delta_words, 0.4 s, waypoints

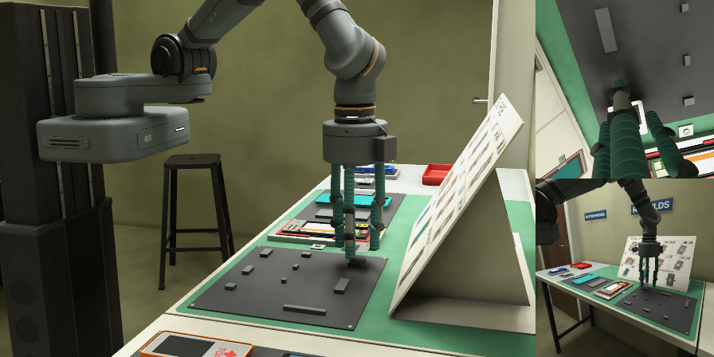R 133 317 919, 0 100 0, -99 0 -17, 51. Base. Camera 358, -1 22 98, 100 3 0

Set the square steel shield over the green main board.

R right 9 up 14 away 69 tipaway 0 close 2 B500500500
